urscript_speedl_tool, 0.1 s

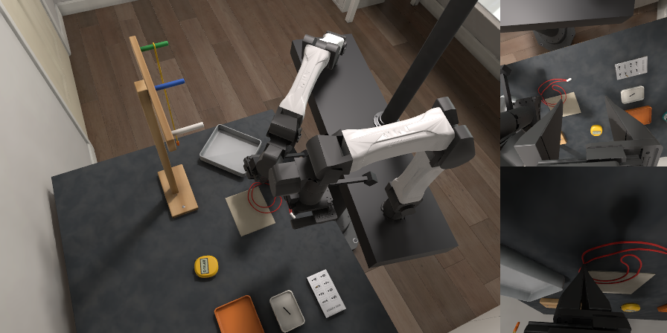R 84 962 499, -38 91 -13, 32 0 -95, 0. L 200 782 339, -2 100 -1, 23 -1 -97, 75. Camera 975, 4 87 50, 100 -4 0

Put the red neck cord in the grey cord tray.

speedl(in_tool([0.016, -0.020, -0.017, -0.06, -0.03, -0.02]), a=5) # right
rq_move(255) # right
speedl(in_tool([0.000, 0.000, 0.000, 0.00, 0.00, 0.00]), a=5) # left
rq_move(0) # left
